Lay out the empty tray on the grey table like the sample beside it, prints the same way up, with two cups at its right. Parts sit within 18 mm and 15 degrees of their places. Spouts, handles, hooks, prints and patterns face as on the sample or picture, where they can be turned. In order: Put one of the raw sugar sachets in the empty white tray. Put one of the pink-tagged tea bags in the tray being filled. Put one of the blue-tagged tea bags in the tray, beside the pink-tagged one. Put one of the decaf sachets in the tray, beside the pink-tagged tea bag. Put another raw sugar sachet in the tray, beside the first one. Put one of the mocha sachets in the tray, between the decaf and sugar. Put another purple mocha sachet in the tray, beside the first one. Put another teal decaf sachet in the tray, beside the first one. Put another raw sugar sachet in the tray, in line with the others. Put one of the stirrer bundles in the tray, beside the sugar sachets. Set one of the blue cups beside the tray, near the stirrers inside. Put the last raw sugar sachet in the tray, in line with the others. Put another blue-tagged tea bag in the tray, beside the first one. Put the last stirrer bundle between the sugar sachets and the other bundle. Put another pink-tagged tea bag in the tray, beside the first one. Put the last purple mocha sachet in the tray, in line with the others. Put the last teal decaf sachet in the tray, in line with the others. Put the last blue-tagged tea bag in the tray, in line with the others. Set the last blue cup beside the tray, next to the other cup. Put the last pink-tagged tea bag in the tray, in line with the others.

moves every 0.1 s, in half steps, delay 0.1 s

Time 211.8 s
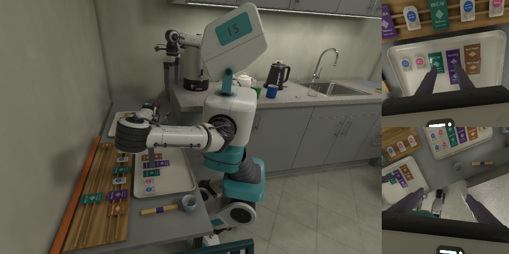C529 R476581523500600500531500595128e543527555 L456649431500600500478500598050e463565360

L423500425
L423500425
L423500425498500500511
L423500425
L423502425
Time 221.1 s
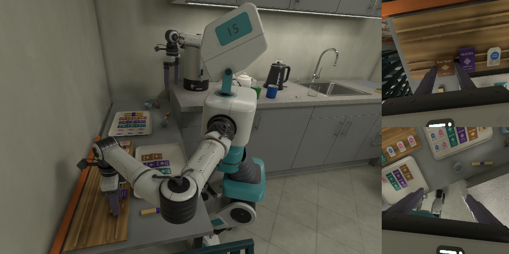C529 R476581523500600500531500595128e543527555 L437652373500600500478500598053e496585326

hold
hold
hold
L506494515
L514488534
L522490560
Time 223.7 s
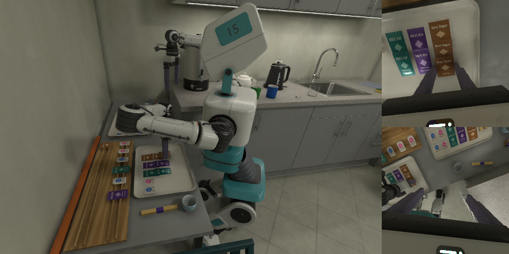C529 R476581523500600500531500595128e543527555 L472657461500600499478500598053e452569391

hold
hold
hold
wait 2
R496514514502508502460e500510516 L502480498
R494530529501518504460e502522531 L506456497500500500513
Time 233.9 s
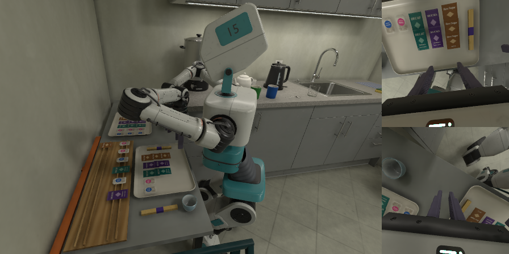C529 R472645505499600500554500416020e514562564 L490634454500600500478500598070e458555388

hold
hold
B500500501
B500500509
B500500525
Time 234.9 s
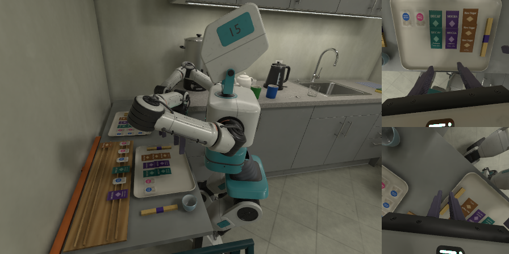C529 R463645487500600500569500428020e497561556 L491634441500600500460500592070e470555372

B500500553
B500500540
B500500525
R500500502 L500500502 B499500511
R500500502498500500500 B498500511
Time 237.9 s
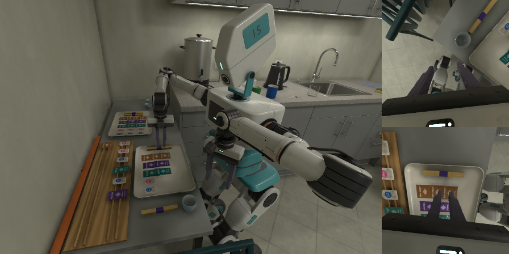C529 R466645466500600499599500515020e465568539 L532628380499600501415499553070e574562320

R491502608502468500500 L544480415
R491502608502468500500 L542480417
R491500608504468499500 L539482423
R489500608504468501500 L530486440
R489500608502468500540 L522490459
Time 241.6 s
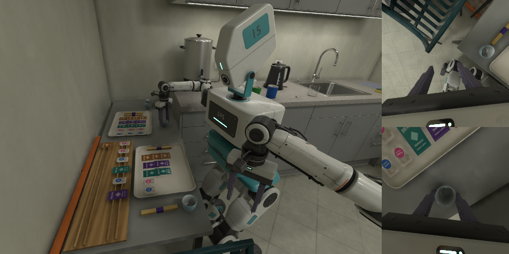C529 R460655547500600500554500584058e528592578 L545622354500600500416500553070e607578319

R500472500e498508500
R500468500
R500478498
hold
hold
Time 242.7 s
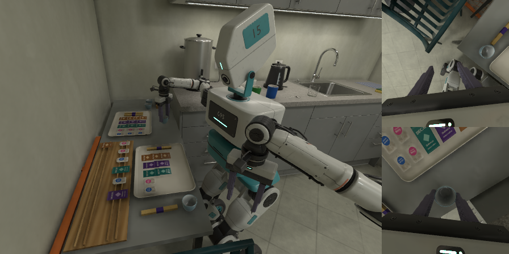C529 R461645539500600500551500586058e524591578 L545622354500600500415500553070e607578319

R516500395498490500500
R517500393498490500500
R517502393498490500500
R516510399498492500500
R512522411498492500500
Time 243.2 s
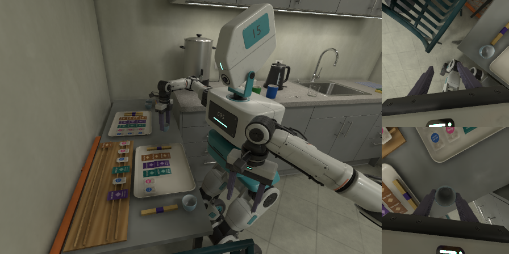C529 R466645510500600501542500591058e504587574 L545622354500600500415500553070e607578319

R508536445498494500500
R503544478498496500500
R503534496
R500520500500500500510
R498510500500500500509
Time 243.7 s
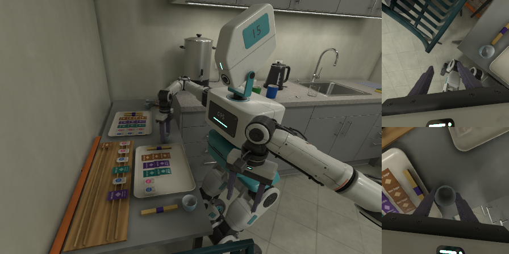C529 R468654497500600500538500593058e492587568 L545622354500600500416500554070e607578319

hold
hold
hold
hold
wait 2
R500480500
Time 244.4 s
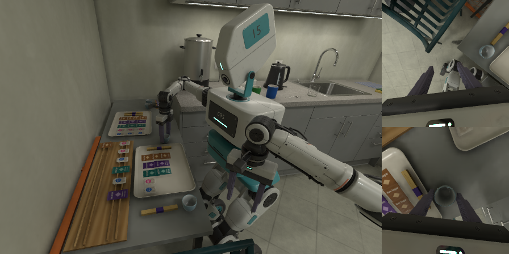C529 R467655497500600500538500593067e492587568 L545622354500600500416500553070e607578319

R498458500
R480442495500494500500
R459438488500488500500
R432458483500484500500
R412482478500482500500e449490461
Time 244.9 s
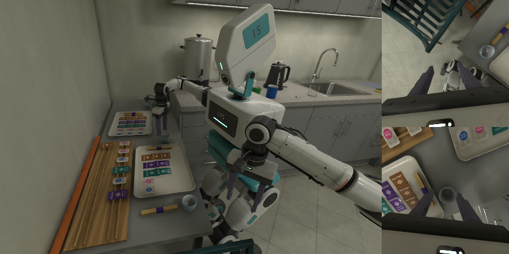C529 R461642496500600500532500595067e489586566 L545622354500600500415500553070e607578319

R403496475500482500500e448488454
R401500474500480502500
R399502474500480502500
R399502474500480502500
R399502474500480502500
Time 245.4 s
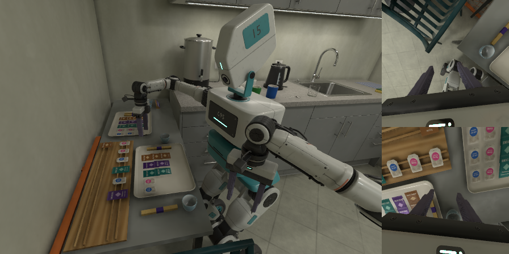C529 R434641489501600499514500599067e474584554 L545622354500600500415500553070e607578319

R399502474502480502500
R399502474502480502500
R399502474499482504500e461488430
R398504476499482504500
R400508476499480504500
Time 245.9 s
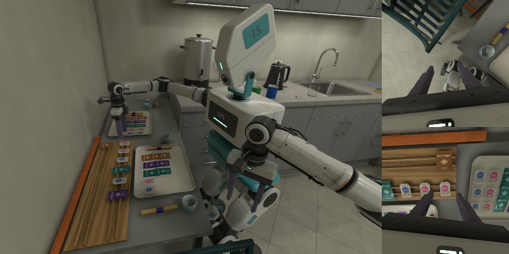C529 R407641482501600500496501600067e461582536 L545622354500600500416500554070e607578319

R408526477501480504500
R420542479501482504500
R447548489500486502500
R474544496500492502500
R490526501501496504500
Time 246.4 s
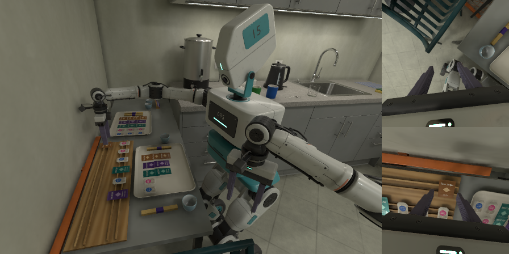C529 R387650477502600499480501598067e454584512 L545622354500600500416500553070e607578319

hold
hold
hold
hold
hold
R500504500
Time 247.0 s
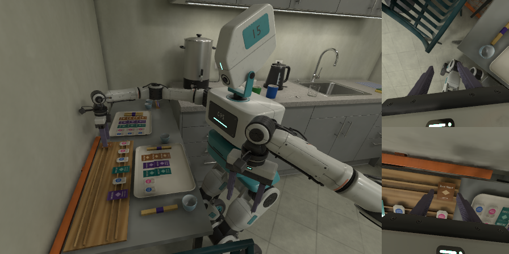C529 R387652477500600500478500598067e453586512 L545622354500600500416500553070e607578319

R500510502
R502512502
R502512502
R500512502
R500510502
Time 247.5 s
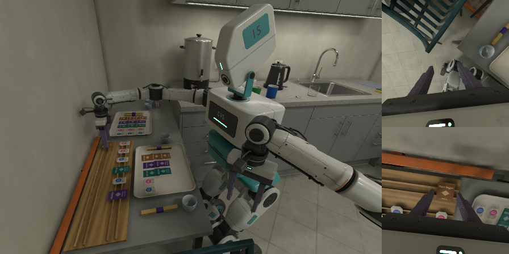C529 R387654477500600500479500598067e454587512 L545622354500600500416500553070e607578319

R500508500
R500508500
R500508498
R500508498
R500508500
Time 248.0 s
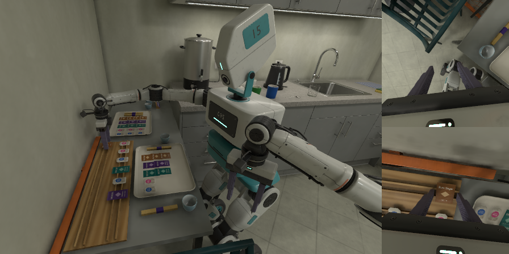C529 R387656478500600500479500598067e454588512 L545622354500600500416500553070e607578319

R500500500
hold
hold
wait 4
R500500500500502500484
hold
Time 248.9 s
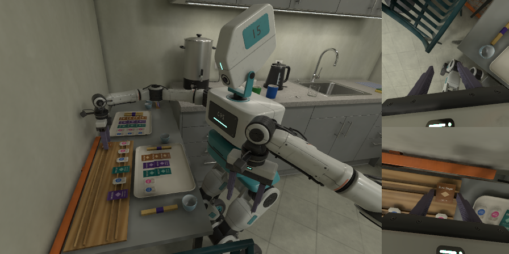C529 R387656478500600500479500598067e454588512 L545622354500600500415500553070e607578319

hold
hold
R500498500
R500480500
R500462500500500500497
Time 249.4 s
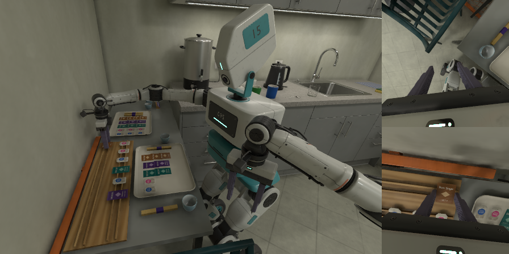C529 R387656478500600500479500598053e454588512 L545622354500600500416500553070e607578319

R500470500
hold
hold
hold
R517494496
R539490493
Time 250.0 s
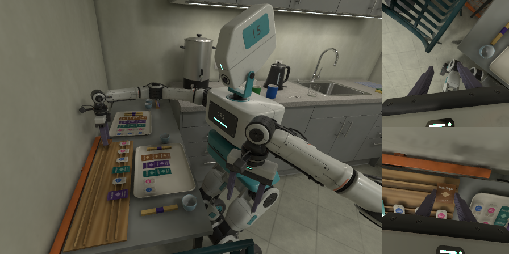C529 R387651478500600500479500598053e454585512 L545622354500600500416500553070e607578319

R566492491
R588498488500498498500
R599500487
R603500486498500498500
R605500484
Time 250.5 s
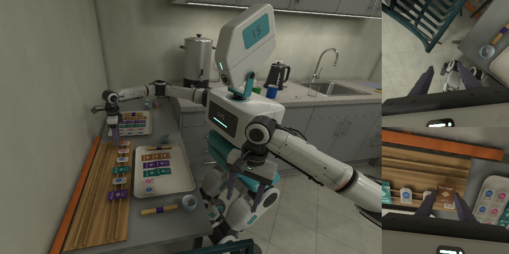C529 R406649475499600501478499598053e458585529 L545622354500600500416500553070e607578319

R605500484
R603502486
R603502486
R605500484
R603500484e507496509
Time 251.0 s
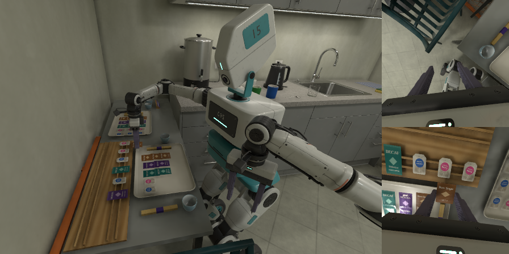C529 R434650470499600500479500598053e463586540 L545622354500600500415500553070e607578319

R603500484e505492509
R603500484
R605500484
R603502484
R599510485
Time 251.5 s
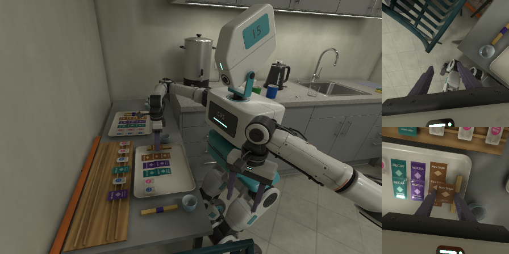C529 R463649466499600500479500598053e464585541 L545622354500600500416500553070e607578319

R589518486500498498500
R560530490
R529538496
R508532499
R500520498500500498504
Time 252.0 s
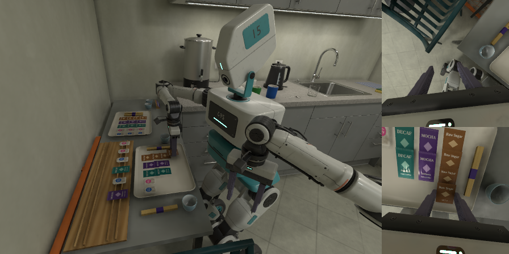C529 R482656463500600500478500598053e461588535 L545622354500600500416500553070e607578319

hold
R500502500
hold
hold
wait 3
R498482500
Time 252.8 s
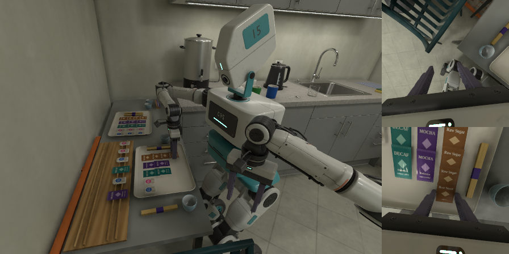C529 R483658463500600500478500598057e461589535 L545622354500600500416500553070e607578319

R492464497500500500496e502476502 Le500500500
R465460491
R436464483500500500500
R418478477
R410494476
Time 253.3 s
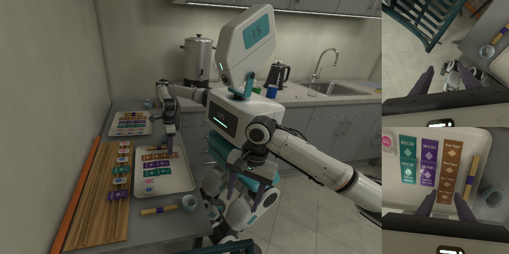C529 R475650461501600500478500598053e461585535 L545622354500600500415500553070e607578319

R407500475
R405502473
R405502473e488496470
R405500473e488490468
R405500473e487498462
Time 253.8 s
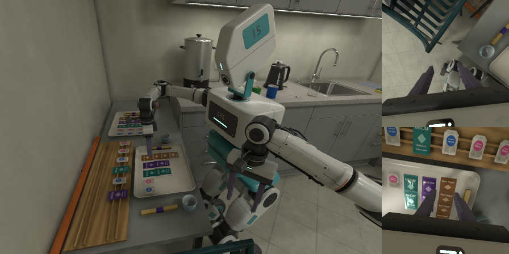C529 R449650454502600500478500598053e458585528 L545622354500600500416500553070e607578319

R405500473e486502454
R407500475e488498454
R414502476
R438510481
R461516489
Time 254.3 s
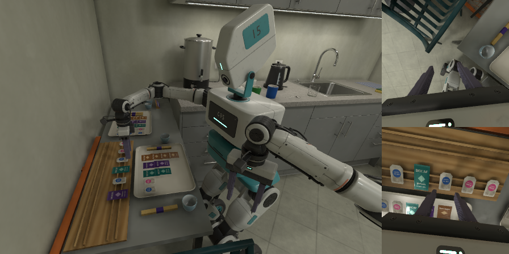C529 R424649448502600500478500598053e454585516 L545622354500600500415500553070e607578319

R480512495
hold
hold
hold
R500510498
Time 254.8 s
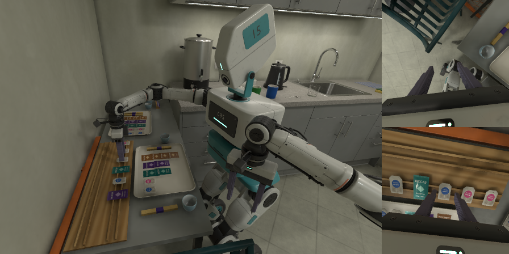C529 R419652446501600500478500598053e454586512 L545622354500600500416500553070e607578319

R503522496
R502524498
R500520500
R500512500
hold
